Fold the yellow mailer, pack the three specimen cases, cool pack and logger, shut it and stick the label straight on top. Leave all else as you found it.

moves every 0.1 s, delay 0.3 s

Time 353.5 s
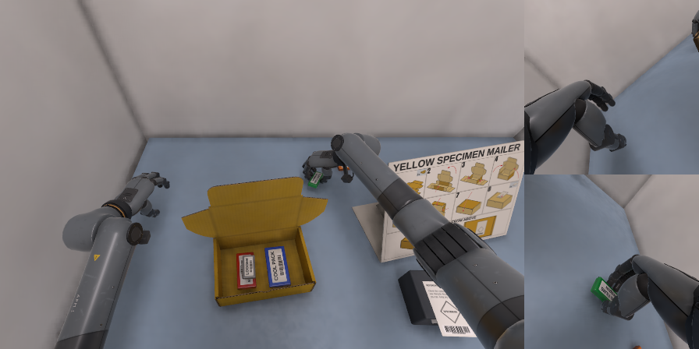C551 R546668386505600508413500550027t516525623i525568625m506569624r486566620e578600288 L428646347507591542485542411060t517492624i527415625m506415625r484415621e428622219 E500550

R501483500
R501468500t503515497
R501476499
R500493499
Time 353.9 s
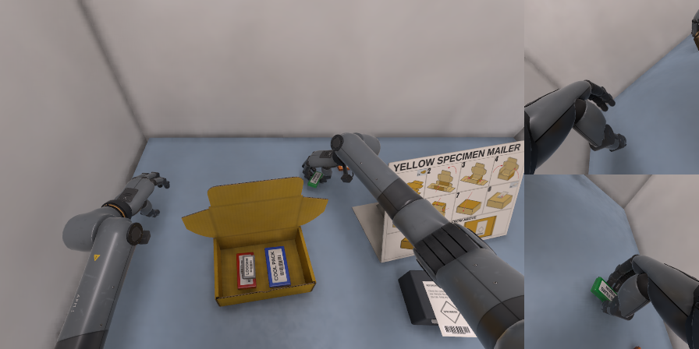C551 R545668386505600507413500550027t516525623i525568624m506569624r486566620e579600287 L428646347507591541485542411060t517492624i527415625m506415625r484415621e428622218 E500550

hold
hold
hold
hold
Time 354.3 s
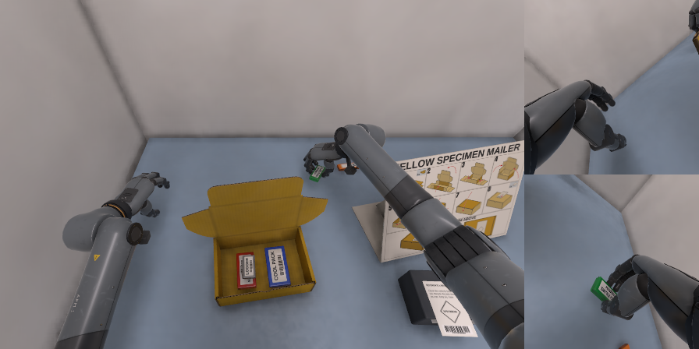C550 R546660386505600508413500550027t517525624i525568625m506569624r486566620e581599287 L428646347507591542485542411060t517492624i527415625m506415625r484415621e428622219 E500550

R504479489500498500500
R509458479500497500500
R512450474500496500500
R512452473500496500500
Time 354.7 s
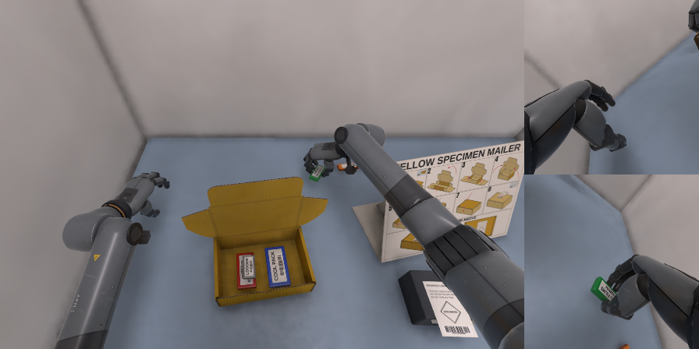C551 R546659386504600507413500550027t517525624i525568625m506569624r486566620e584599285 L428646347507591542485542411060t517492624i527415625m506415625r484415621e428622218 E500550

R511455469499495500500
R510461464499492500500
R510474456499488499500
R509485449499484499500
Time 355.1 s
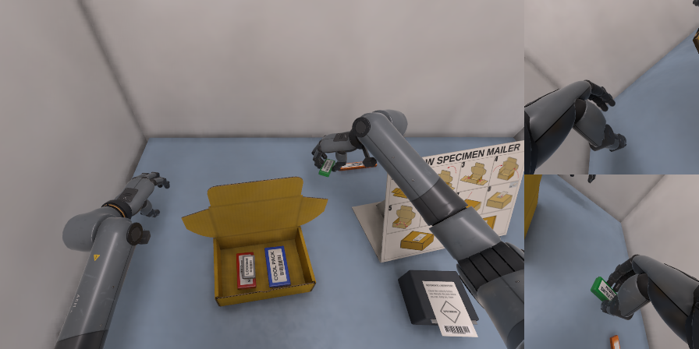C550 R551638375504600509410500545027t517525624i525568625m506569624r486566620e596598276 L428646347507591542485542411060t517492624i527415625m506415625r484415621e428622219 E500550

R508493445498482498500
R508496444498482498500
R506498444498481498500
R502500445498482498500
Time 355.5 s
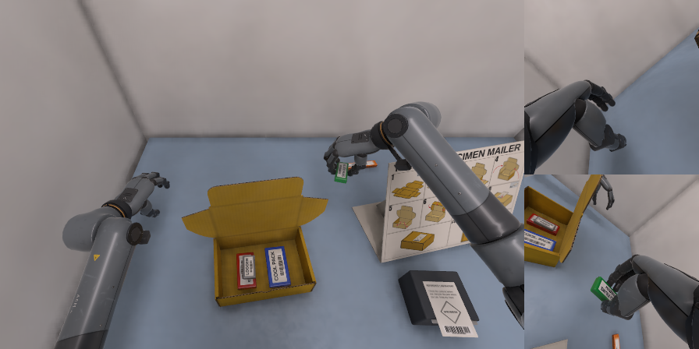C551 R555628355504599510404501527027t517525624i525568625m506569624r486566620e607597263 L428646347507591541485542411060t517492624i527415625m506415625r484415621e428622218 E500550

R489505450499486499500
R475511456500490500500
R464515462501493500500
R458517469501495500500
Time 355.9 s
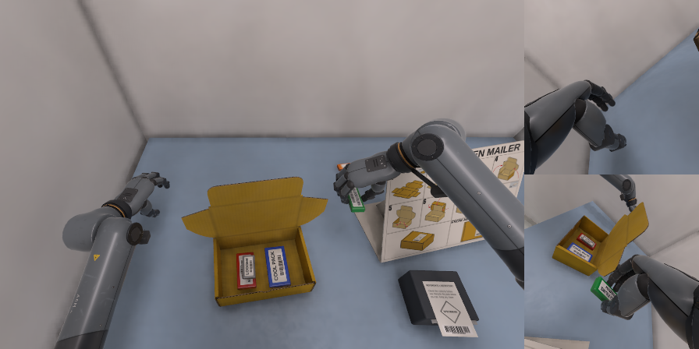C551 R555628329505599510400505499027t517525624i525568625m506569624r486566620e613596249 L428646347507591542485542411060t517492624i527415625m506415625r484415621e428622219 E500550

R456518472501496500500
R455519473502497501500
R454521479504497502500
R453523486506496503500
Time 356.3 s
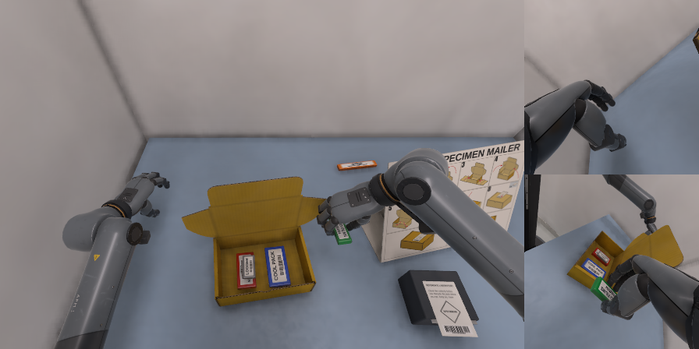C551 R538635314504599512401505491027t517525624i525568625m506569624r486566620e612600243 L428646347507591541485542411060t517492624i527415625m506415625r484415621e428622218 E500550

R454526495509496506500
R459531503510497507500
R473541504507498505500e480517492
R486546503
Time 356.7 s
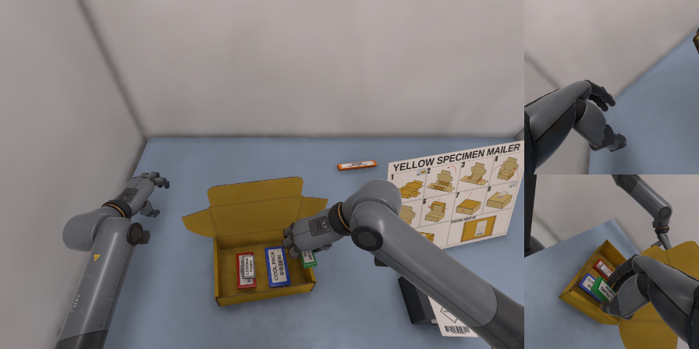C550 R520644308500598519401503486027t517525624i525568625m506569624r486566620e604607243 L428646347507591542485542411060t517492624i527415625m506415625r484415621e428622219 E500550

R495531501
hold
R501501500
hold
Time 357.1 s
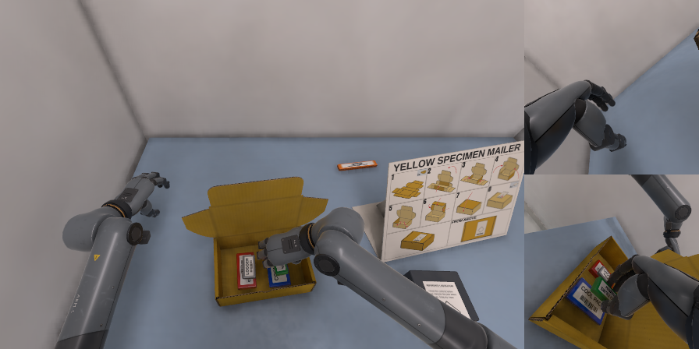C551 R510661310494596526401498484027t517525624i525568625m506569624r486566620e598613241 L428646347507591542485542411060t517492624i527415625m506415625r484415621e428622218 E500550

hold
hold
R501500501
hold
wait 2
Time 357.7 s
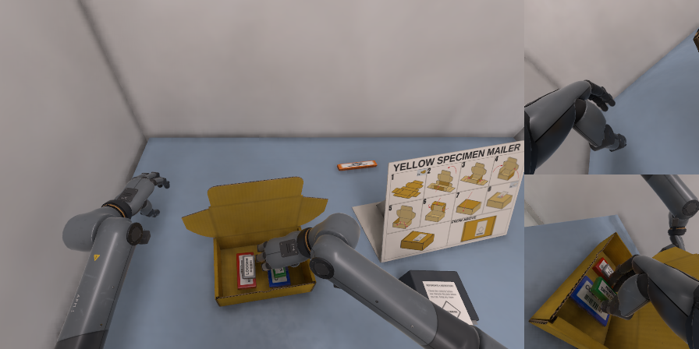C551 R510662310494596527401498484027t517525624i525568625m506569624r486566620e598612240 L428646347507591542485542411060t517492624i527415625m506415625r484415621e428622218 E500550

R500513500
R500523500
R500520499
R500510499
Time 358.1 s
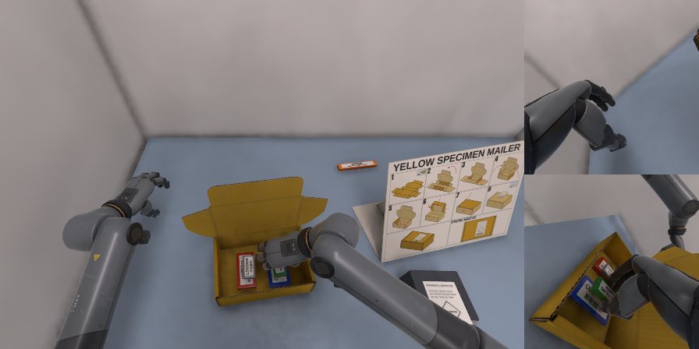C551 R510664310494596527401498484027t517525624i525568625m506569624r486566620e598613240 L428646347507591542485542411060t517492624i527415625m506415625r484415621e428622219 E500550

R500504499
hold
hold
hold
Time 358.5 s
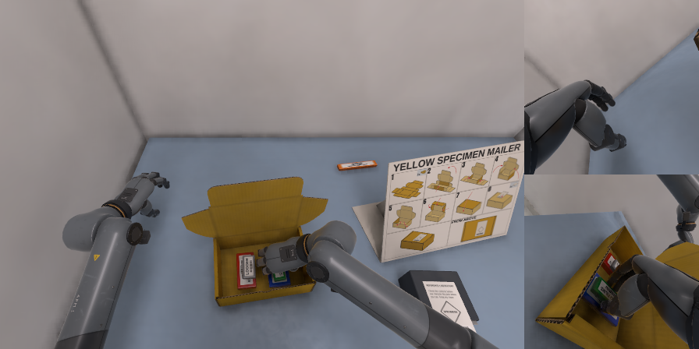C551 R510670310494596527401498484027t517525624i525568625m506569624r486566620e597613240 L428646347507591542485542411060t517492624i527415625m506415625r484415621e428622218 E500550

hold
Rt502508498i500495499m500497499
R500499500t499500500i500499500m500499500
Rt500499500i500501500m500501500r500501500
Rt500499500i500502500m500502500r500502500
Rt500499500i500503500m500503500r500503500
R500496500t500498500i500503500m500503500r500504500
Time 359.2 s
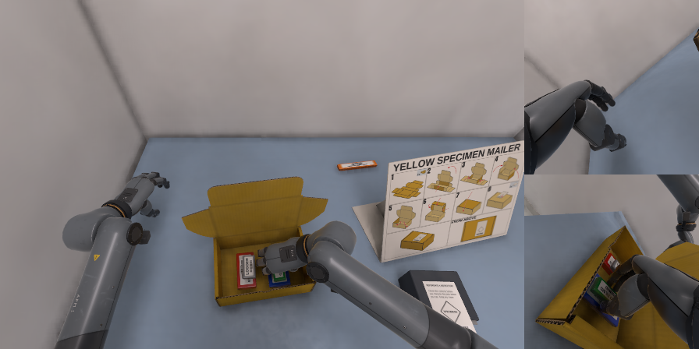C551 R510669310494596527401498484029t517523624i525568625m506569624r486566620e597613240 L428646347507591542485542411060t517492624i527415625m506415625r484415621e428622218 E500550

R500476500t500492500i501508500m500508500r499510501
R502456500t500490500i501509500m500510500r499512501e507495503
R511449498498501499500m500507500e511491504
R522452497495502497500e517487505
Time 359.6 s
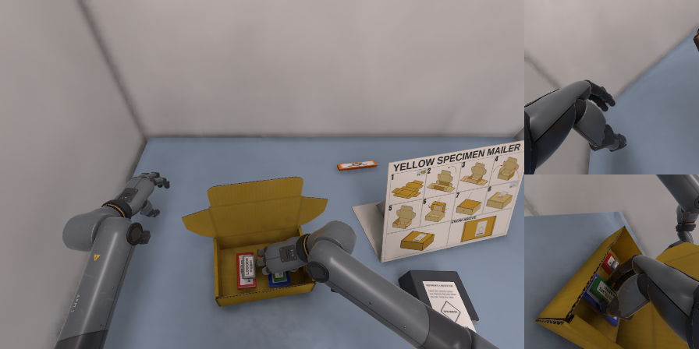C551 R510665310494596527401498484037t517520624i526573625m506574624r485571620e598613240 L428646347507591542485542411060t517492624i527415625m506415625r484415621e428622218 E500550

R534461497492502496500r500502500e521482505
R543470499490502495500i500501500e522479504
R547475507491503496500e521479502
R548478516495504498500e518480501
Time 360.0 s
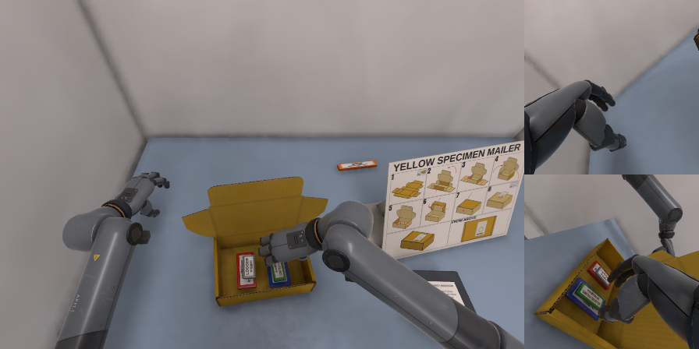C550 R519645309498598521401501486052t517512624i527580625m506581624r484580621e605607242 L428646347507591542485542411060t517492624i527415625m506415625r484415621e428622219 E500550

R548480523497504499500t500501500e515483502
R547482526497503499500e511486506
R545482528497503500500
R543483531498505500500
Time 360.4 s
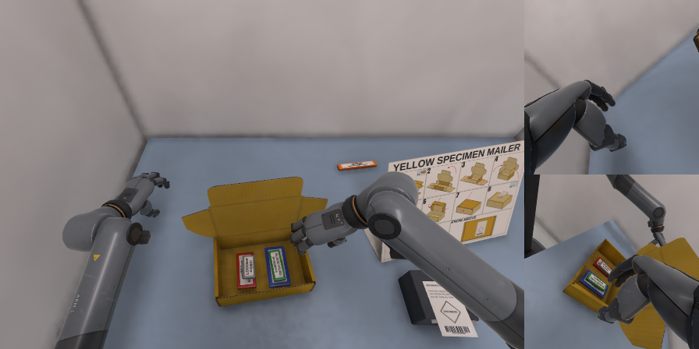C551 R537636313502599513401503490053t517512624i527581625m506581624r484581621e613599242 L428646347507591542485542411060t517492624i527415625m506415625r484415621e428622218 E500550

R532485538500512500500
R521489545501519500500
R508494551503524501500
R498497554504527502500
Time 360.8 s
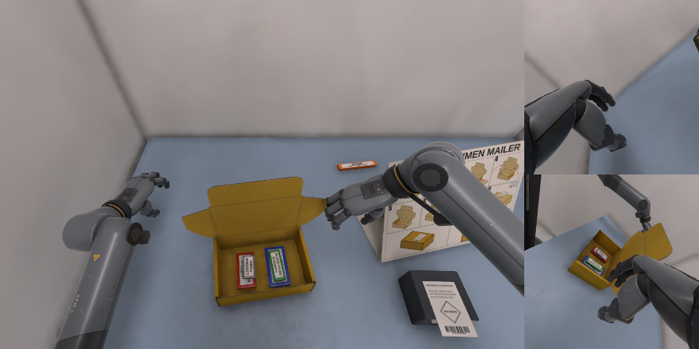C551 R556629326502599510400503497052t517513624i527581625m506581624r484581621e615594247 L428646347507591542485542411060t517492624i527415625m506415625r484415621e428622218 E500550

R493498555505529502500
R493499555506529501500
R496503553506529501500
R499507552506530501500
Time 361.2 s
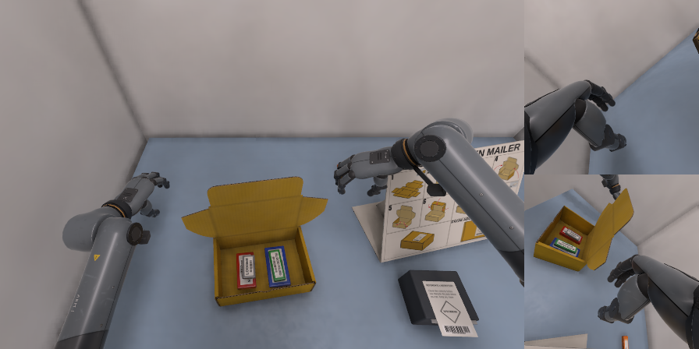C551 R558626348504599512406500534052t517513624i527581625m506581624r484581621e610597257 L428646347507591542485542411060t517492624i527415625m506415625r484415621e428622218 E500550

R504513548506531499500e473515518
R508517544506532498500e470516516
R511519541506532498500
R513521540505532497500
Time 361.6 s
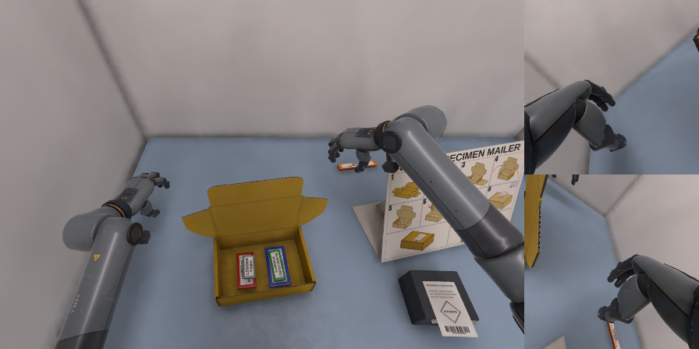C551 R558628371509598516430495571052t517513624i527581625m506581624r484581621e600601268 L428646347507591542485542411060t517492624i527415625m506415625r484415621e428622218 E500550

R516524540504531497500
R518526540504529496500
R521528538503527496500
R521527535502524496500
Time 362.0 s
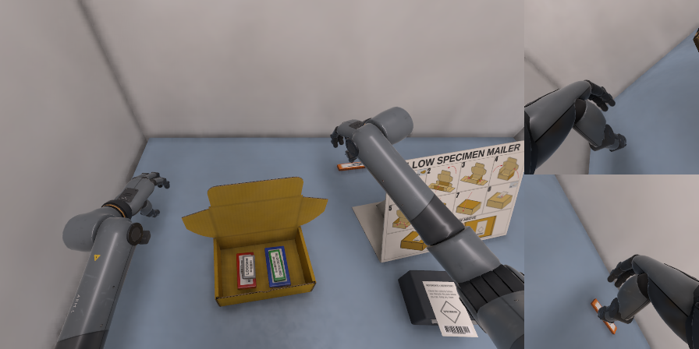C550 R563636389519597514470492595052t517513624i527581625m506581624r484581621e586605277 L428646347507591542485542411060t517492624i527415625m506415625r484415621e428622219 E500550

R514518522502515497500
R504506508502505498500
R500501500
hold
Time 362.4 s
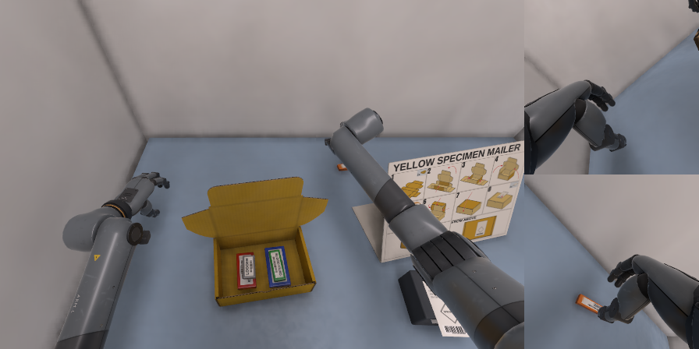C551 R573648405527596507507491599052t517513624i527581625m506581624r484581621e573600289 L428646347507591542485542411060t517492624i527415625m506415625r484415621e428622218 E500550

hold
hold
hold
R499500500
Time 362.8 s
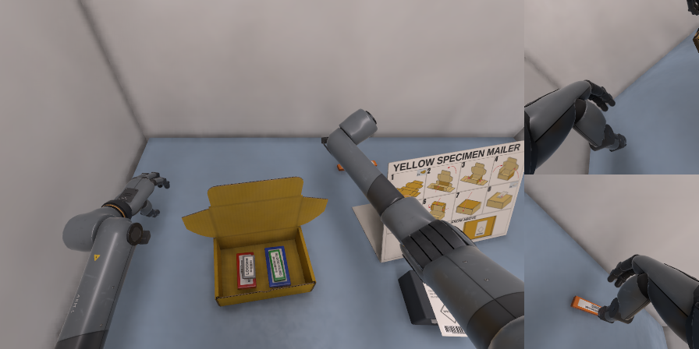C550 R573648406528596508508489599052t517513624i527581625m506581624r484581621e573600289 L428646347507591542485542411060t517492624i527415625m506415625r484415621e428622219 E500550

hold
hold
hold
R500502500 L500502500
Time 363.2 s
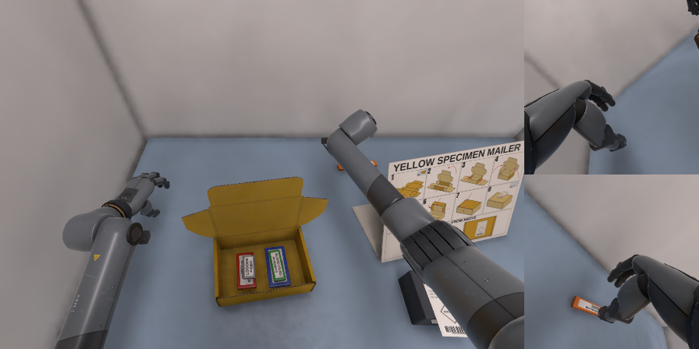C551 R573648406528596508508489599052t517513624i527581625m506581624r484581621e573600289 L428646347507591542485542411060t517492624i527415625m506415625r484415621e428622218 E500550

R500508500e501508500 L500508500e500508500
R500516499e501517500 L500516500e500517500
R501521499e500521500 L500521500e500522500
R500520501e500520500 L500520500e500521500
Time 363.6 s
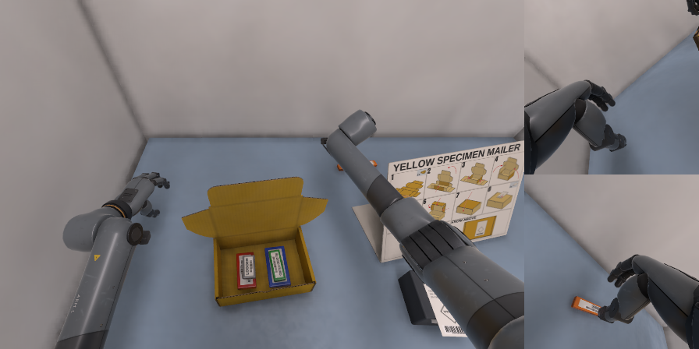C550 R573649406528596508508489599052t517513624i527581625m506581624r484581621e573600289 L428646347507591542485542411060t517492624i527415625m506415625r484415621e428622218 E500550

R500515500e500516501 L500515500e500517500
Re500508500 Le500508500
hold
hold
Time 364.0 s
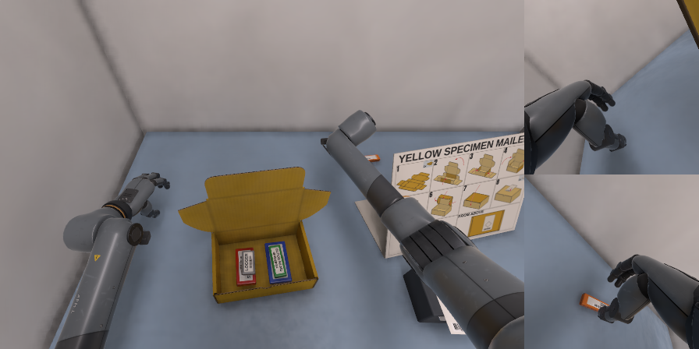C551 R573649405528596508508489599052t517513624i527581625m506581624r484581621e573600289 L428646347507591541485542411060t517492624i527415625m506415625r484415621e428622218 E500550

R500501500
hold
R501503501
R505512501
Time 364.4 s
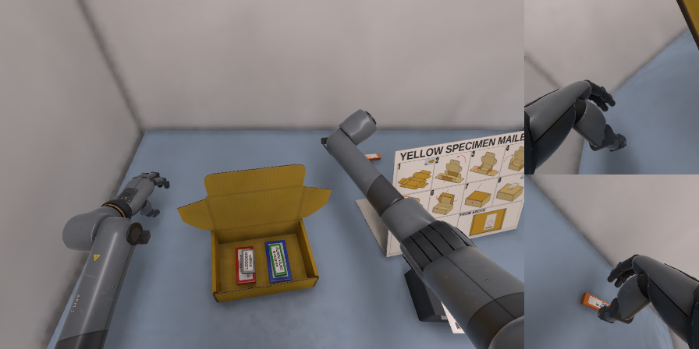C551 R573648406528596508508489599052t517513624i527581625m506581624r484581621e573600289 L428646347507591542485542411060t517492624i527415625m506415625r484415621e428622218 E500550

R510522502
R513526503
R512526503
R506525501500500500500
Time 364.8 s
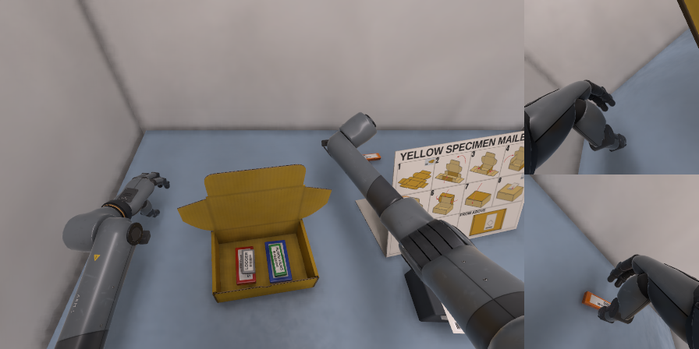C550 R575654406528596508508490599052t517513624i527581625m506581624r484581621e572600290 L428646347507591542485542411060t517492624i527415625m506415625r484415621e428622219 E500550

R501521500
R500511500
hold
R501505499
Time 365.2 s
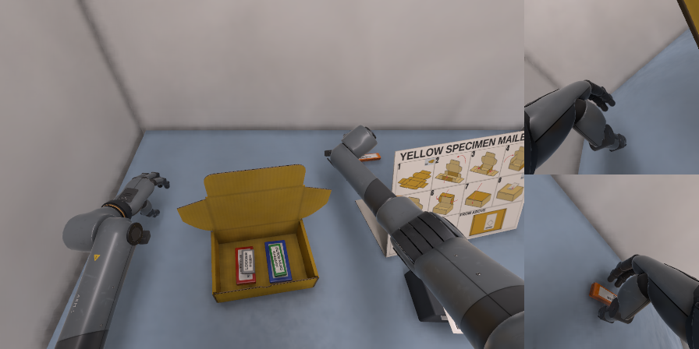C551 R578664407528596508508490599052t516512624i527581625m506581624r484581621e568598293 L428646347507591542485542411060t517492624i527415625m506415625r484415621e428622218 E500550

Rt502500500
Rt502503500i500497500m500497500r500497500
Rt502505500i500495500m500495500r500495500
R501504500m500495500r500495500
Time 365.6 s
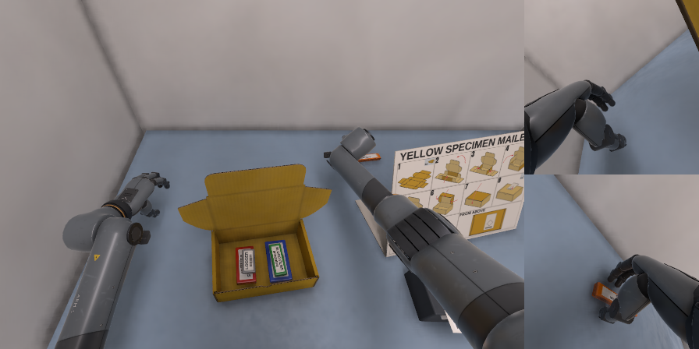C550 R578664407528596507508490599052t515513624i527581625m506581624r484581621e567597294 L428646347507591542485542411060t517492624i527415625m506415625r484415621e428622219 E500550

Ri500495500m500495500r500495500
Rt501505500i500495500m500495500r500495500
Ri500495500m500495500r500495500
Rt502505500i500495500m500495500r500495500
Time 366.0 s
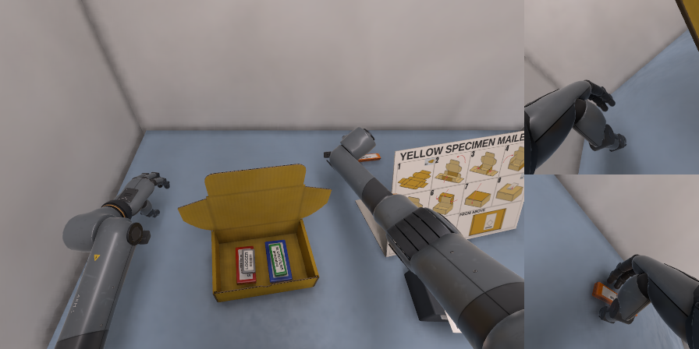C550 R578664407528596507508490599046t515513624i526576625m506575624r485576621e567597294 L428646347507591542485542411060t517492624i527415625m506415625r484415621e428622219 E500550

Rt502506500i500495500m500495500r500495500
Rt502506500i500495500m500495500r500495500
Rt502507500i500495500m500495500r500495500
Rt502507500i500495500m500495500r500495500
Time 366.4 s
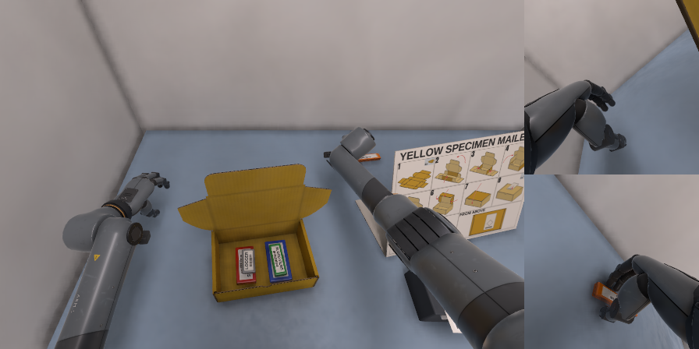C550 R578664407528596507508490599036t515516624i525568625m506568624r486568621e567597294 L428646347507591542485542411060t517492624i527415625m506415625r484415621e428622219 E500550

Rt502507500i499495500m500495500r500495500
Rt502507500i499495500m500495500r500495500
Rt502503500i499494500m500501500r500495500
R501501500i499494500m500501500r500495500
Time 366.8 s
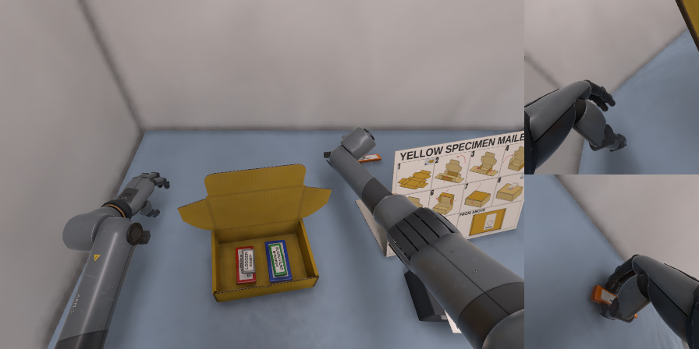C550 R578664407528596507508490599027t515519624i525562625m506563625r486562621e567597294 L428646347507591542485542411060t517492624i527415625m506415625r484415621e428622219 E500550

R501490499i499494500r500494500
R501481500t502508499i500497499m500497499
R501484500t501514497i500495497m500496498
Rt501516497i500493497m500496499
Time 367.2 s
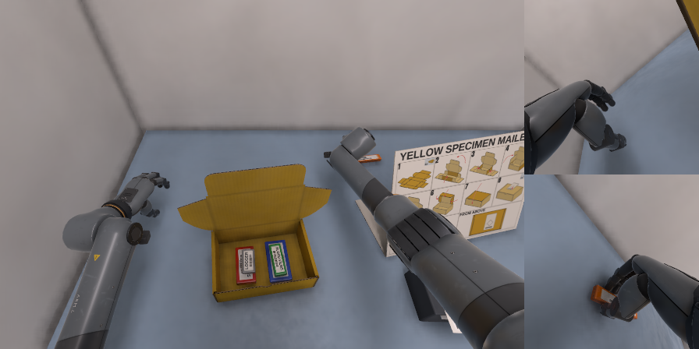C551 R578663407528596507508490599025t516519624i524558626m506564625r487556621e568598292 L428646347507591541485542411060t517492624i527415625m506415625r484415621e428622218 E500550

Rt500509499i499493498m500499500
Rt501509498i499492497m500498499
R498499499t501511498i499490496m500497499
R490493495
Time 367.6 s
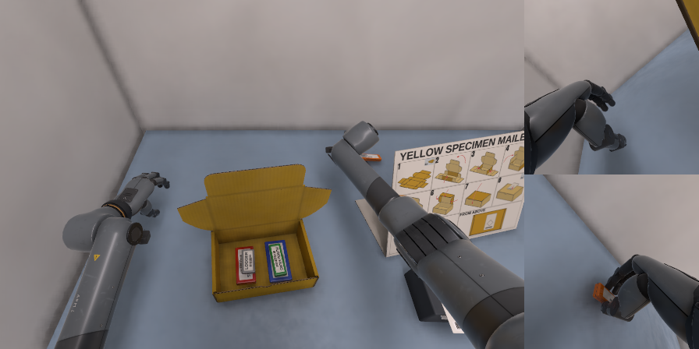C551 R579659407528596508508490599021t516523624i525560626m506562624r487554621e570599291 L428646347507591542485542411060t517492624i527415625m506415625r484415621e428622219 E500550

R482488492
R479486491
R478487491
R479487491t502514498i499490497m500497499
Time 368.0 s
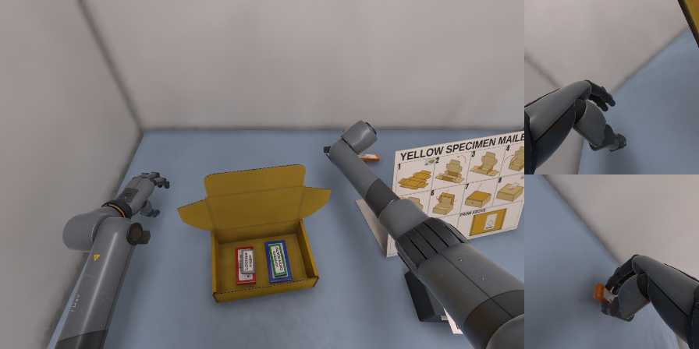C551 R574656405528596508508489599021t515523623i525559625m506561624r487554621e571601289 L428646347507591541485542411060t517492624i527415625m506415625r484415621e428622218 E500550

R481488491t502515497i499489496m500496498
R489493495t502513497i499490496
R496498498t502511498i499490497m500497499
Ri499491497
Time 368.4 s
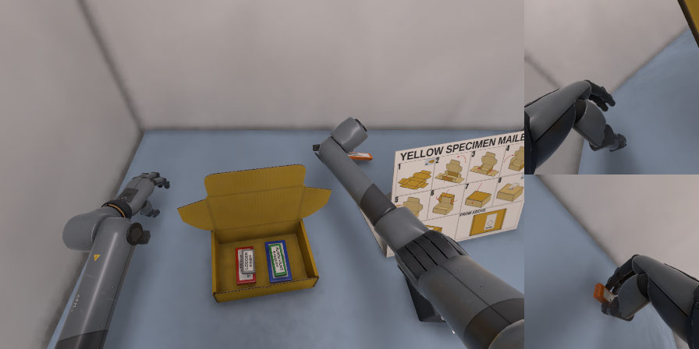C551 R566650401528596508508489599021t515523624i525559625m506561624r487554621e571604286 L428646347507591541485542411060t517492624i527415625m506415625r484415621e428622218 E500550

hold
R501499500 L500499500
R500494500e503493501 L500494500e500495500
R500486500e503485501 L500486500e500486500
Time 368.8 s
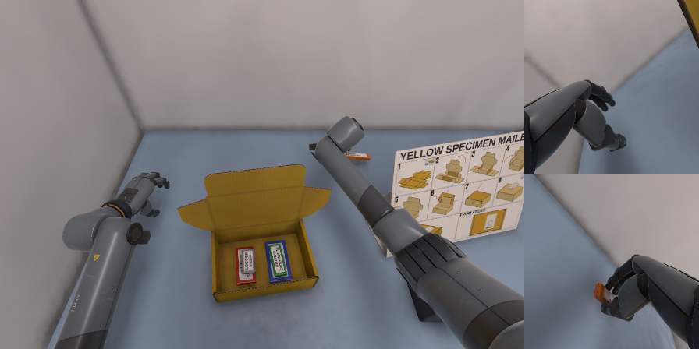C551 R565650401528596508508490599021t515523624i525559625m506561624r487554621e571604285 L428646347507591541485542411060t517492624i527415625m506415625r484415621e428622218 E500550

R500478500e501479501 L500479499e500480500
R500474499e500478500 L500475499e499478500
R500474499e501478500 L500474500e499478500
R500477500e500478500 L500476500e500478501
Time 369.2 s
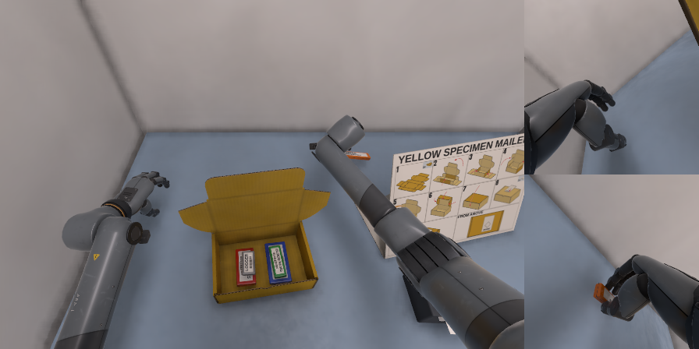C551 R565649401528596508508490599021t516523624i525559625m506561624r487554621e572604286 L428645347507591542485542411060t517492624i527415625m506415625r484415621e428622218 E500550

R500483500e499479500 L500483500e501479500
R500490500e499484500 L500491500e501484499
hold
hold
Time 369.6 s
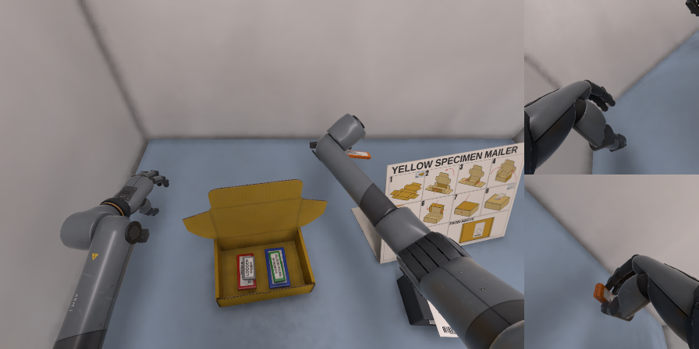C551 R565649401528596508508490599021t516523624i525559625m506561624r487554621e572604286 L428645347507591542485542411060t517492624i527415625m506415625r484415621e428622219 E500550

hold
hold
R495477496501501499500 L502477500500502500500
R490455491502501498500 L504454500500505500500
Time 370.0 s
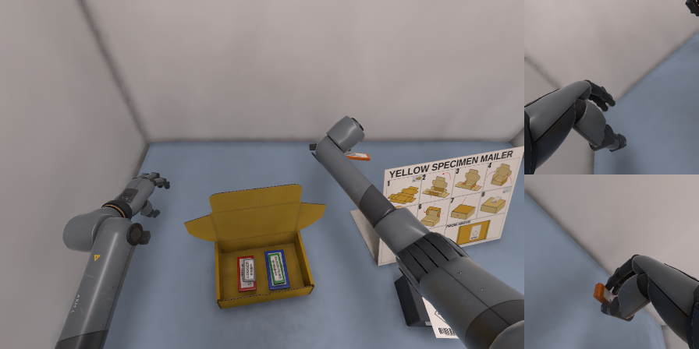C551 R565650401528596507508490599021t516523624i525559625m506561624r487554621e572604286 L428646347507591541485542411060t517492624i527415625m506415625r484415621e428622218 E500550

R488446489502500498500t501512498 L508446499500506500500
R488446489502500498500t501514497i499489496m500497498 L513450497500506500500
R486447488503499497500t501516497i499488496m500496498 L525457496499509500500
R484449486504499497500 L536466493497511501500
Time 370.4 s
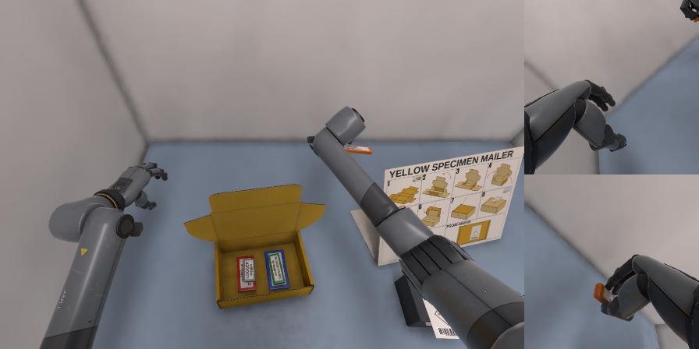C551 R561635398530595510509487599021t515523624i525559625m506561624r487554621e573605284 L430631347509591541479542412060t517492624i527415625m506415625r484415621e422621221 E500550

R481451484506498496500 L543472491497511501500
R478452482508497496500e503500499 L543477491497511501500e499501518
R477453480508496496500e503499500 L527486493
R479457482507497496500e500498502
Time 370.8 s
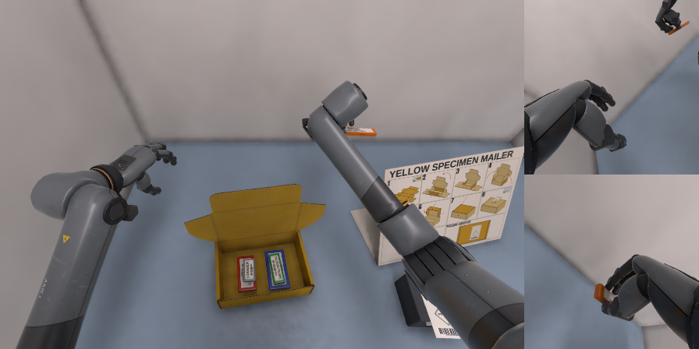C551 R554613392534593517506480598020t514523624i525559625m506561624r487554621e574605284 L445615344514592537466539414060t517492624i527415625m506415625r484415621e417620227 E500550

R486472489505498497500 L500500500500501499500
R494490496
Rt503513497i499489496
Rt503511498i499491497m500497499
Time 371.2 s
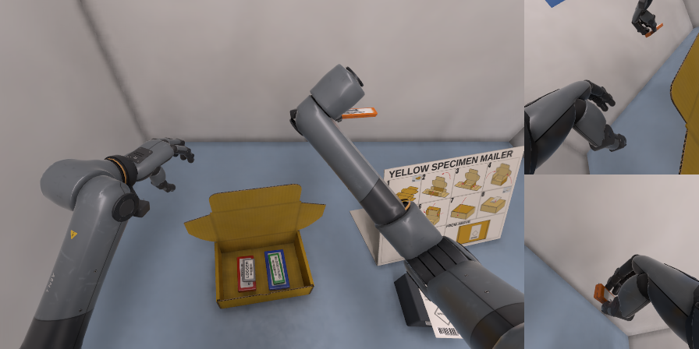C550 R547596385537588529500469595020t514523624i525559625m506561624r487554621e574604285 L452612342516593534461538416060t517492624i527415625m506415625r484415621e418620231 E500550

hold
hold
R499499499i499490496 L500499499
hold
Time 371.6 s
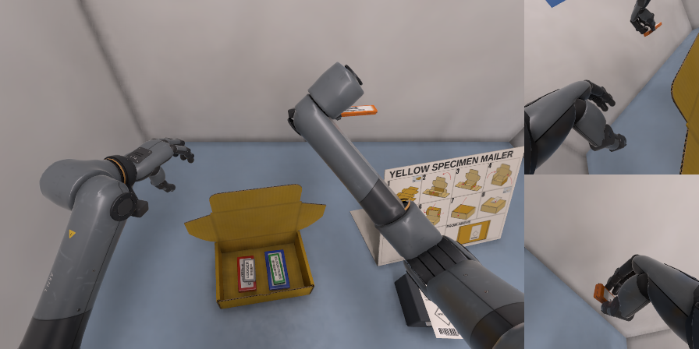C551 R546596385538588529500469595021t515523624i525559625m506561624r487554621e574604284 L451612342516593534461538416060t517492624i527415625m506415625r484415621e417620231 E500550

R500499500
L501500500
hold
hold
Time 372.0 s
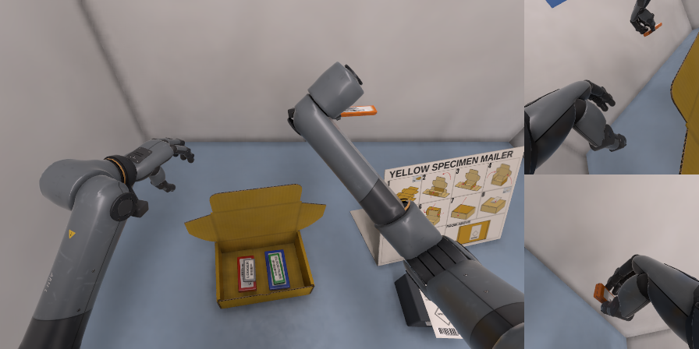C551 R546595385538588529500469595021t515523624i525559625m506561624r487554621e574604284 L452612342516593534461538416060t517492624i527415625m506415625r484415621e418620231 E500550

B500500504
B498500515
B496500531
R498499499 L498500499 B495500548
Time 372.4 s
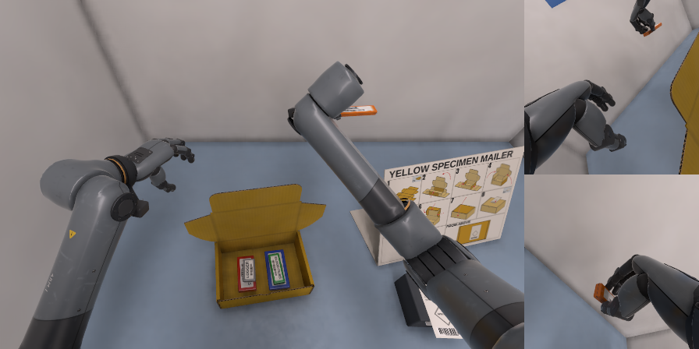C551 R546595385538588529500469595021t515523624i525559625m506561624r487554621e574604284 L452612342516593534461538416060t517492624i527415625m506415625r484415621e418620231 E500550

L497499498 B493500559
R496499500 L497500499 B492499568
L499500499500499500500 B492499570
L500500499 B492499571
